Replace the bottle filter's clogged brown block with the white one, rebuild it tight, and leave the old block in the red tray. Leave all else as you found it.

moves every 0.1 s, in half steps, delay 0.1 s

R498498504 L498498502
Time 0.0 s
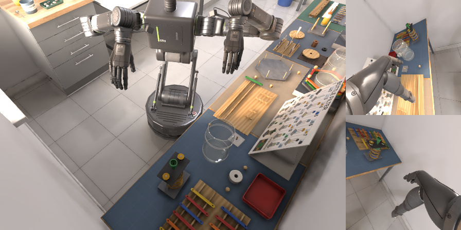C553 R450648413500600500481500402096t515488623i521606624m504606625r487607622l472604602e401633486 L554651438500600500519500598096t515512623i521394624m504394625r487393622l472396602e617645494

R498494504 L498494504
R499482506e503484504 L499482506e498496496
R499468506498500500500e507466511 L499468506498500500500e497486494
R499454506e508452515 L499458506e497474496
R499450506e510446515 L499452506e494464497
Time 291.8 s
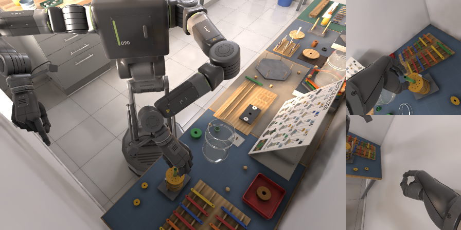C553 R390646347506598484530483406000t532578595i529610622m506540564r490537559l478537554e322601431 L497678326500600500422500562024t515473624i521434625m504434625r487433622l472431609e539609388

L501506502
hold
hold
hold
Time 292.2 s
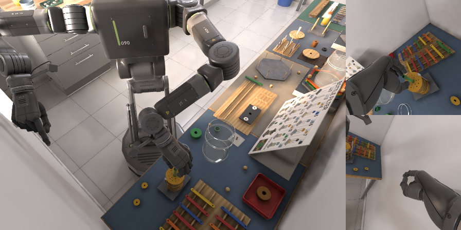C553 R390646347506598484530483406000t532578595i529610622m506540564r490537559l478537554e322601431 L497679326500600500422500562024t515473624i521434625m504434625r487433622l472431609e538610388

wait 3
Lt500496500i500504500m500505500r500505500l500506500
L504498501499502502500
L504498501499500502500i500504500m500506499r500506500l500506500
Lt500497500i500504500m500506499r500506500l501506500
Lt500497500i500504500m500505500r500506500l501506500
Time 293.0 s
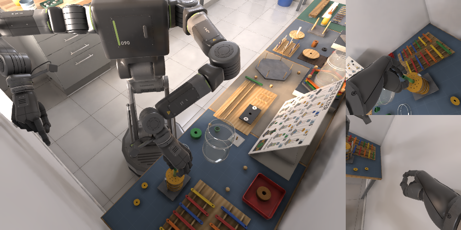C553 R390646347506598484530483406000t532578595i529610622m506540564r490537559l478537554e322601431 L498679326500600500422500562014t515469624i521438625m504440625r487440622l472438609e539610388

Li500504500m500504500r500506500l500506500
Lt500497500i500505500m500504500r500506500l500506500
L501498502t500497500i500505500m500505500r500505500l500505500
Lt500496500i500505500
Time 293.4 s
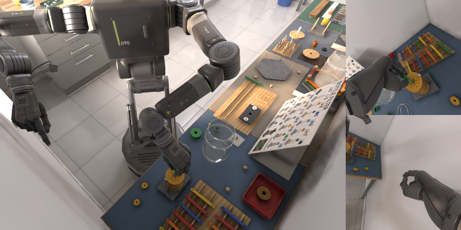C553 R390646347506598484530483406000t532578595i529610622m506540564r490537559l478537554e322601431 L498679326500600500422500562007t515466624i521443626m504445625r487447622l472445610e539610388

Lt500499500i500501500m500499500r500502500l500502500
Lt501496499i500502499m500499500
Lm500499499
Lt501494499i499504499m500503500r500503500l500502500
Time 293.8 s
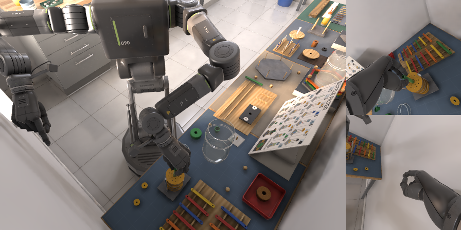C553 R390646347506598484530483406000t532578595i529610622m506540564r490537559l478537554e322601431 L497679326500600500422500562006t515465624i521443626m504445625r487449622l472447610e539610388

L501498502498502499500i499505499
L498498506
L498498508500500500500m500501499
L497498510
L497500510
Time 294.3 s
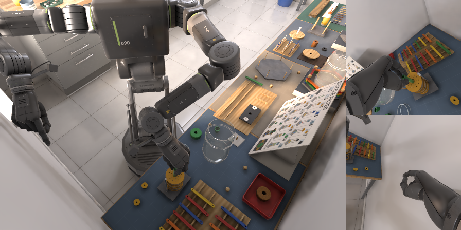C553 R390646347506598484530483406000t532578595i529610622m506540564r490537559l478537554e322601431 L497679326500600500422500563005t515465625i521444626m504447626r487452622l472449610e539610388

L497500510
L497498510
L497498510
L497498510
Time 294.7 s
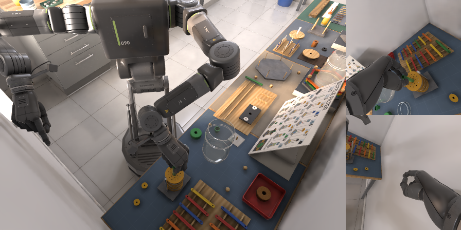C553 R390646347506598484530483406000t532578595i529610622m506540564r490537559l478537554e322601431 L496679328500600500422500563005t515465625i521444626m504446625r487452622l472449610e539610388

L498498508
hold
hold
L502500501
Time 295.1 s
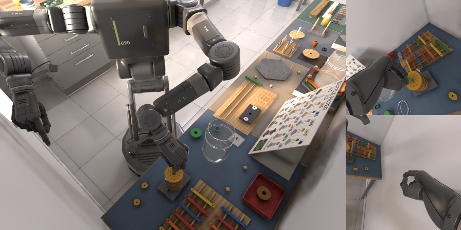C553 R390646347506598484530483406000t532578595i529610622m506540564r490537559l478537554e322601431 L495679329500600500422500563005t515465625i521444626m504446625r487452622l472449610e539610388

hold
hold
hold
hold
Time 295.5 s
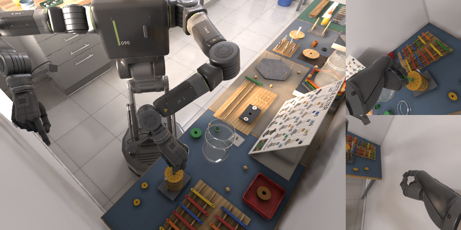C553 R390646347506598484530483406000t532578595i529610622m506540564r490537559l478537554e322601431 L495679328500600500422500563005t515465625i521444626m504446625r487452622l472449610e539610388

hold
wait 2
L504498501
L504498499
hold
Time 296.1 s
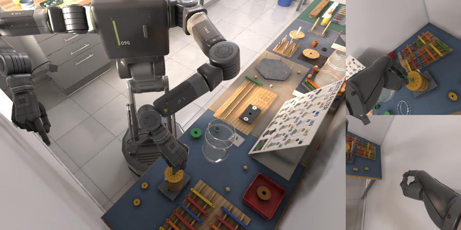C553 R390646347506598484530483406000t532578595i529610622m506540564r490537559l478537554e322601431 L496679328500600500422500563005t515465625i521444626m504446625r487452622l472449610e539610388

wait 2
Lt500497499i500502499
Lt501500500i500501500m500501500
Lt500501500i500499500m500499500r500499500l500499500
L501498502500498500500t500502500i500498500m500498500r500498500l500498500
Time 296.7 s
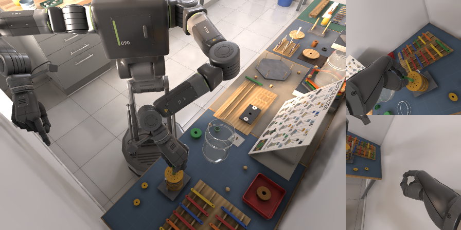C553 R390646347506598484530483406000t532578595i529610622m506540564r490537559l478537554e322601431 L496679328500600500422500563006t514466625i521444626m504446625r487452622l472449610e539610388

L502498501500500500500t500502500i500497500m500497500r500497500l500497500
Lt500503500i500497500m500496500r500496500l500496500
Lt500507500i500491500m500490500r500491500l500489500
L503498503i500491499m500489500r500487500l500485500
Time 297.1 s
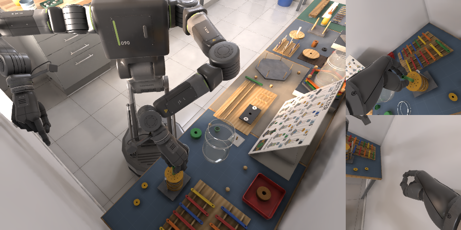C553 R390646347506598484530483406000t532578595i529610622m506540564r490537559l478537554e322601431 L496679328500600500422500563014t514470625i521440626m504441625r487447622l472444610e539610388

Lr501489499
Lr500490500l500492500
L501498502i500499500r500494500
hold
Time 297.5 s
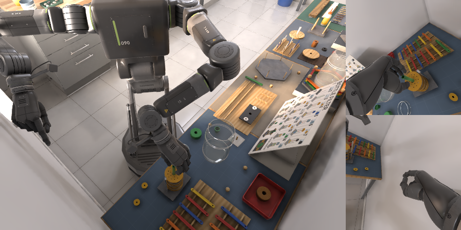C553 R390646347506598484530483406000t532578595i529610622m506540564r490537559l478537554e322601431 L496679328500600500422500563027t514474625i521432625m504433625r488434622l472431610e539610388

hold
Lt501499499
hold
Lt501504500i500495500m500495500r500495500l500495500
Lt500511500i500490500m500490500r500489500l500489500
Lt500516500i500485500m500485500r500486500l501487500
Lt500518500i500483500m500483500r500484500l501484499
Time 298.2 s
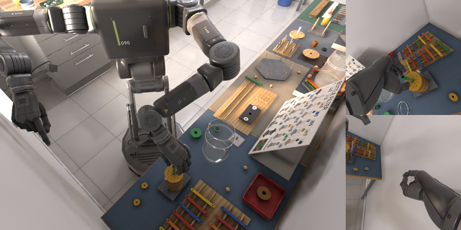C553 R390646347506598484530483406000t532578595i529610622m506540564r490537559l478537554e322601431 L496679328500600500422500563039t515480624i521426625m504426625r487425622l472423610e539610388

L501490502500498500500t500514500i500487500m500487500r500487500l501488499
L501478502t500508500
L504456507l500497499
L508436515e516460509
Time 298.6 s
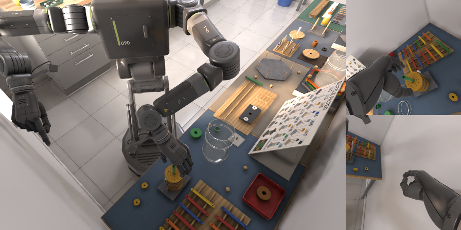C553 R390646347506598484530483406000t532578595i529610622m506540564r490537559l478537554e322601431 L496677328500600500421500562070t515496624i521411625m504411625r487410622l473410609e539608389

L519434538
L534458573500498500500
L545484599500496500500
L551494609500496500500e572490540
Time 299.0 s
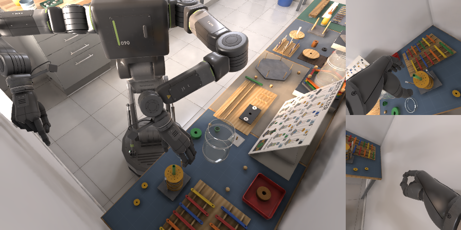C553 R390646347506598484530483406000t532578595i529610622m506540564r490537559l478537554e322600431 L500667338500600500421500561071t515496624i521410625m504411625r487410622l473408608e550602394

L551496611500496500500e569488544
L551496611502496501500
L547496610502496501500
L549498611502496501500e561498552
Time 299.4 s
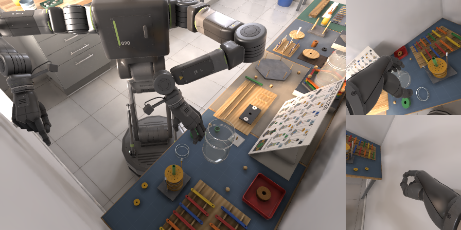C553 R390646347506598484530483406000t532578595i529610622m506540564r490537559l478537554e322601431 L510666359500600499419500559071t515496624i521410625m504411625r487410622l473408608e563601403

L549506609502496501500e552484552
L548522606502494501500e547490548
L543546595e537516539
L535570578e526538526
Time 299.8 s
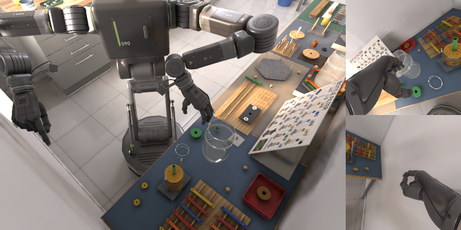C553 R390646347506598484530483406000t532578595i529610622m506540564r490537559l478537554e322601431 L519669380499600499418500557071t515496624i521410625m504411625r487410622l473408608e573600412

Re500494500 L525584554502498499500e514552510
L514582526e502558501
L504580507
L500572500
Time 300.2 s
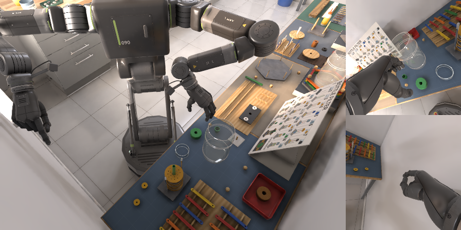C553 R390646347506598484530483406000t532578595i529610622m506540564r490537559l478537554e322600431 L523685390500600500417500556071t515496624i521410625m504411625r487410622l473408608e574611413

L500572500
L500572500
L502572501
L502566501
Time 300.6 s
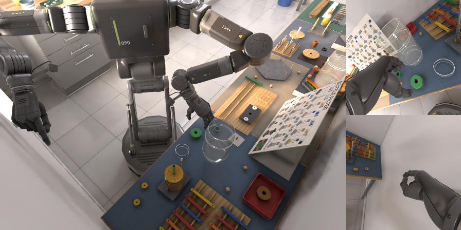C553 R390646347506598484530483406000t532578595i529610622m506540564r490537559l478537554e322600431 L523700389500600500417500556071t515496624i521410625m504411625r487410622l473408608e572620412

L501554502
L499538502e496534505
L502522501
hold
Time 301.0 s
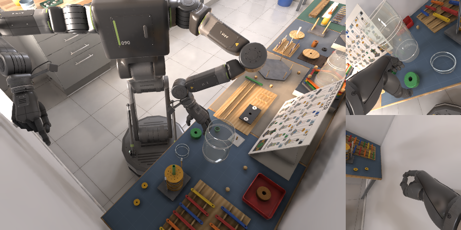C553 R390646347506598484530483406000t532578595i529610622m506540564r490537559l478537554e322601431 L523710390500600500417500556071t515496624i521410625m504411625r487410622l473408608e571627412

L502500501
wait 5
L500500500
hold
hold
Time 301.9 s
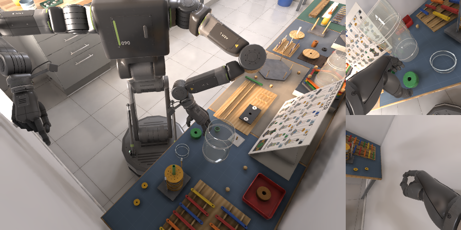C553 R390646347506598484530483406000t532578595i529610622m506540564r490537559l478537554e322601431 L523711389500600500417500556071t515496624i521410625m504411625r487410622l473408608e570627412

L500498500
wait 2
L502508501
L502518501
L501526502e500524508
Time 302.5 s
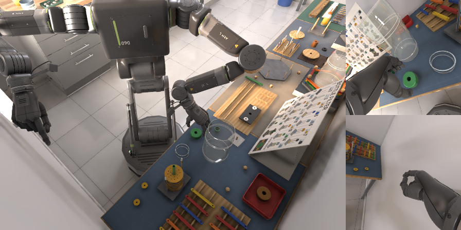C553 R390646347506598484530483406000t532578595i529610622m506540564r490537559l478537554e322601431 L523712389500600500417500556071t515496624i521410625m504411625r487410622l473408608e570628412

L501526502e502532515
L504524501
L502520501
L500512500
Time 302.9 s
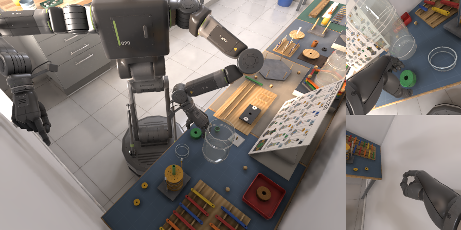C553 R390646347506598484530483406000t532578595i529610622m506540564r490537559l478537554e322601431 L523717389500600500417500556071t515496624i521410625m504411625r487410622l473408608e570633414

hold
hold
hold
Lt500494500i500506500m500506500r500505500l500505501
Lt500488500i500511500m500511500r500511500l500511501
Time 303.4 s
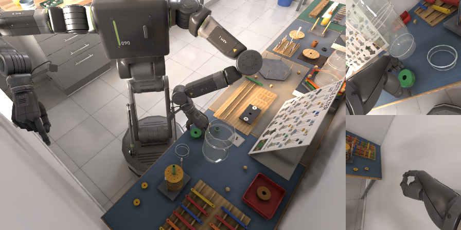C553 R390646347506598484530483406000t532578595i529610622m506540564r490537559l478537554e322601431 L523718389500600500417500556070t515496624i521410625m504411625r487410622l473408608e570634414

L502498501t500488500i500512500m500512500r500512500l500512501
Lt500496500i500502500m500501500r500506500l500505499
Lt500493500i500503500m500500499r500504500l500503499
Lt501489499i500504500m501500500
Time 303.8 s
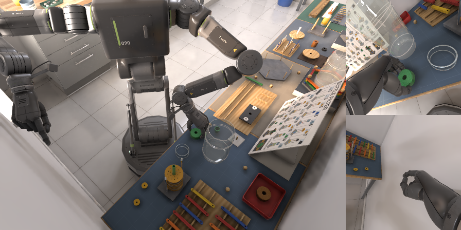C553 R390646347506598484530483406000t532578595i529610622m506540564r490537559l478537554e322601431 L523718389500600500417500556052t515487624i521419625m504420625r487421622l473420609e570633414

hold
Lt501490499i500508499m500504500r500503500l500502500
Lt500490499i499509499m500505499r500503500l500503500
L502498501i499510499r500503500
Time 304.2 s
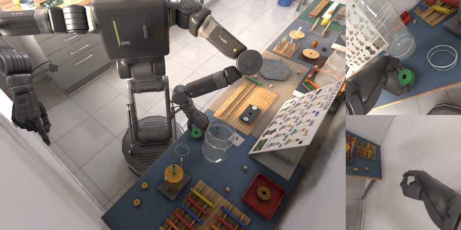C553 R390646347506598484530483406000t532578595i529610622m506540564r490537559l478537554e322601431 L523718389500600500417500556049t515484624i521419626m504420625r487424622l473422609e570633414

L502486501
L500470500t501489498i500508499
L500446500
L500426500e516462502
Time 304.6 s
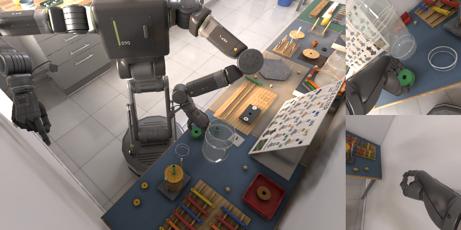C553 R390646347506598484530483406000t532578595i529610622m506540564r490537559l478537554e322601431 L523714389500600500417500556049t515484624i521420625m504421625r487426622l473424609e571631414

L499404498e516452502
L498392493e516442500
L498388493e514442502
L497388489e512442501
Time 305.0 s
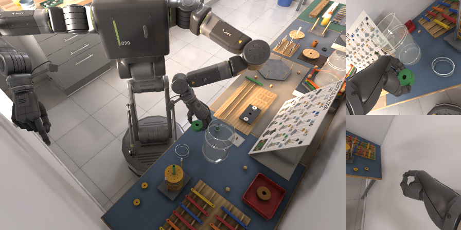C553 R390646347506598484530483406000t532578595i529610622m506540564r490537559l478537554e322601431 L522695388500600500417500556049t515484624i521420625m504421625r487426622l473424609e575620415

L491392479e505446495
L485402463500502500500e490438483
L474424437500504500500e474436466
L464448413e458448455
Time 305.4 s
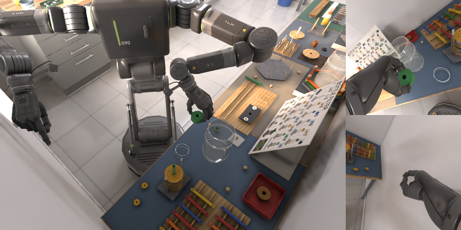C553 R390646347505598484530483406000t532578595i529610622m506540564r490537559l478537554e322600431 L520675383500600500417500556049t515484624i521420625m504421625r487426622l473424609e573608412

L456474401500504500500e452474449
L456488397e444492447
L456494395498504499500e445496452
L456494395498504499500e440498453
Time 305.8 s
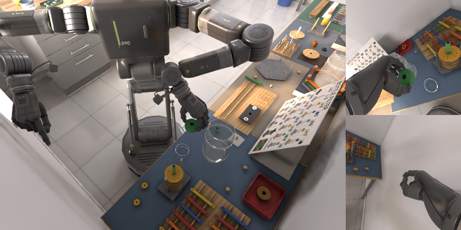C553 R390646347505598483530483406000t532578595i529610622m506540564r490537559l478537554e322600431 L510669360500600500419500559049t515484624i521420625m504421625r487426622l473424609e562604402

L456498397498504499500e439498457
L457494399498504501500e436496460
L458496402498504501500
L461498407498504499500
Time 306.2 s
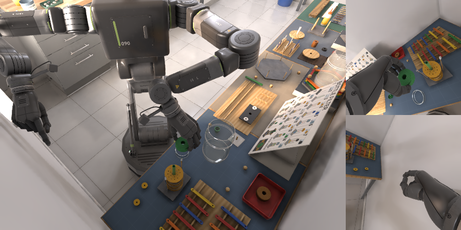C553 R390646347505598484530483406000t532578595i529610622m506540564r490537559l478537554e322601431 L502669342500600500420500561049t515484624i521420625m504421625r487426622l473424609e549604393

L471504426498504499500
L482506452
L494504478
hold
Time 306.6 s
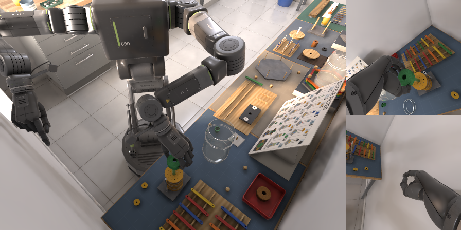C553 R390646347506598484530483406000t532578595i529610622m506540564r490537559l478537554e322601431 L496670329500600500422500562049t515484624i521420625m504421625r487426622l473424609e540606389

hold
hold
hold
hold
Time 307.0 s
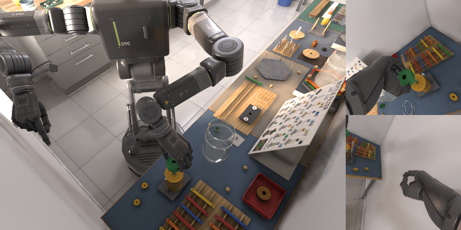C553 R390646347506598484530483406000t532578595i529610622m506540564r490537559l478537554e322601431 L496670328500600500422500562049t515484624i521420625m504421625r487426622l473424609e540606389

hold
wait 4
L503498505
hold
hold
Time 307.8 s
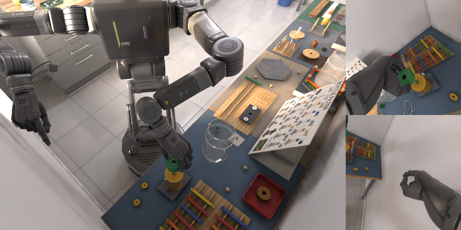C553 R390646347506598484530483406000t532578595i529610622m506540564r490537559l478537554e322601431 L496670329500600500422500562049t515484624i521420625m504421625r487426622l473424609e541606389

hold
L501504502
L499510502
L499516502
L501516502t502489499
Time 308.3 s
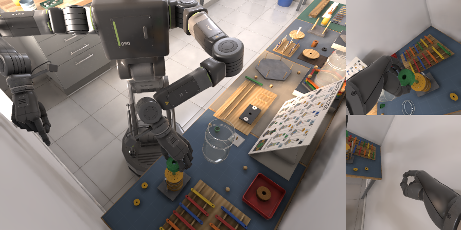C553 R390646347506598484530483406000t532578595i529610622m506540564r490537559l478537554e322601431 L496671329500600500422500562049t515484624i521420625m504421625r487426622l473424609e540608389

L501518502
L501522502
L501534502e494514498
L501546502e492520498
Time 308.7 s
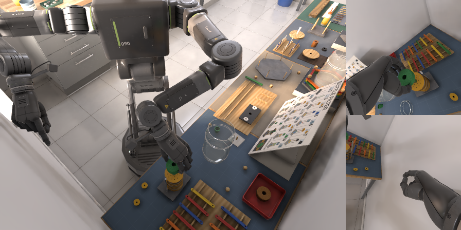C553 R390646347506598484530483406000t532578595i529610622m506540564r490537559l478537554e322601431 L496676329500600500422500562049t516484624i521420625m504421625r487426622l473424609e540610389

L501554502e490526497
L501552502
L501538502
L501524502
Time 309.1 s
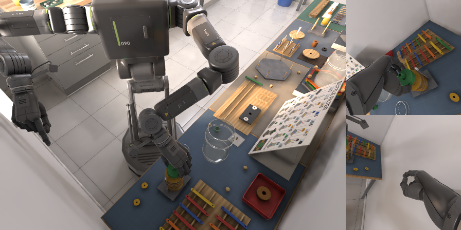C553 R390646347506599484530483406000t532578595i529610622m506540564r490537559l478537554e322601431 L496687329500600500422500562049t516484624i521420625m504421625r487426622l473424609e538615388

L501512502
hold
hold
hold
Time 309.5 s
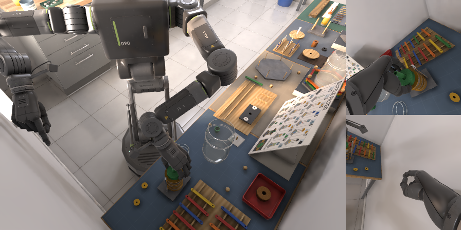C553 R390646347506598484530483406000t532578595i529610622m506540564r490537559l478537554e322601431 L496689329500600500422500562049t516484624i521420625m504421625r487426622l473424609e538616389

hold
Lt500494500i500504500m500502500
L504498501500502500500t500499500i500501500m500501500
L504498501500500500500t500501500i500499500m500499500r500499500l500499500
L503496503t500501500i500498500m500498500r500498500l500498500
L501486502t500502500i500497500m500497500r500497500l500497500
L501472502t500503500i500497500m500497500r500496500l500496500
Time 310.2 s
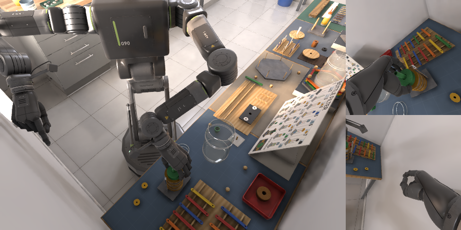C553 R390646347506598484530483406000t532578595i529610622m506540564r490537559l478537554e322601431 L496688329500600500422500562053t516487625i522418625m504419625r487424622l473423609e538616389

L501450502t500509500i500492500m500492500r500487500l500488500
L501434502t499513500i500489500m500488500r500483500l500486499e510460503
L501420502i500492500m500490500
L504420509500502500500t499506500l500494498
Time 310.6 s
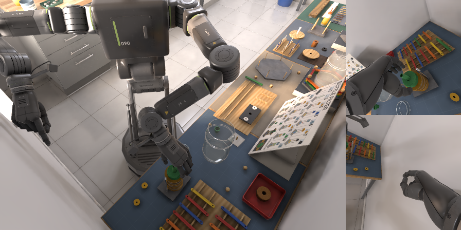C553 R390646347506598484530483406000t532578595i529610622m506540564r490537559l478537554e322600431 L496679329500600500422500562072t515496625i522409626m504410625r487410622l472409609e540609389

L510446540500510500500
L520472572500520500500
L526498596500526500500e571488536
L528510603502526501500e570494540
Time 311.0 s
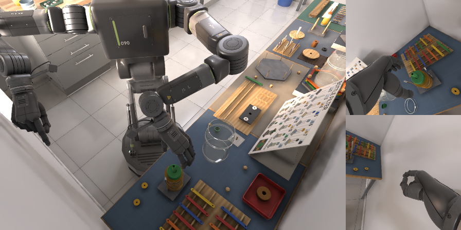C553 R390646347506599484530483406000t532578595i529610622m506540564r490537559l478537554e322600431 L498669338500600499428501569078t515500625i522407626m504407625r487407622l472406607e551605394

L525524604502526501500e565504543
L523540598502526501500e557512541
L517564573500520500500
L510586546500512500500
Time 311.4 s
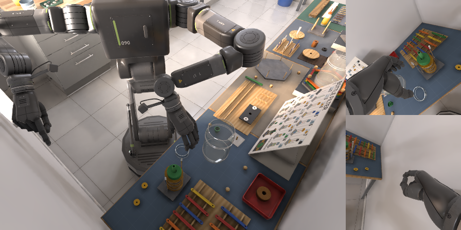C553 R390646347506598484530483406000t532578595i529610622m506540564r490537559l478537554e322601431 L503677359500600499442501582078t515500625i522407626m504407625r487407622l472406607e562607401

L506602531502508501500
L506602522502506501500e498554501
L509602521500504500500e494550500
L507596521499504502500
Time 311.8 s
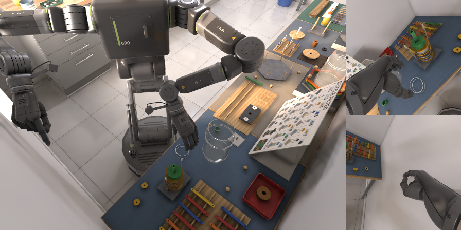C553 R390646347506598484530483406000t532578595i529610622m506540564r490537559l478537554e322601431 L504695363500600500446500584078t515500625i522407626m504407625r487407622l472406607e562618402

L504572518499504502500
L503548511
L503522505
hold
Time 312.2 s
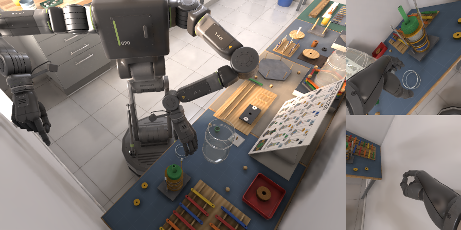C553 R390646347506598484530483406000t532578595i529610622m506540564r490537559l478537554e322601431 L505709366500600500448500585078t515500625i522407626m504407625r487407622l472406607e561625403

hold
hold
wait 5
L502508499
L503518497
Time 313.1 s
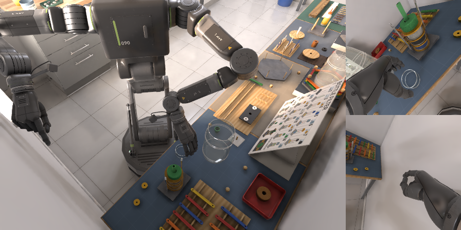C553 R390646347506598484530483406000t532578595i529610622m506540564r490537559l478537554e322600431 L505710366500600500447500585078t515500625i522407626m504407625r487407622l472406607e561625403

L502526499
L502528499
L502524501e491510495
L502520501
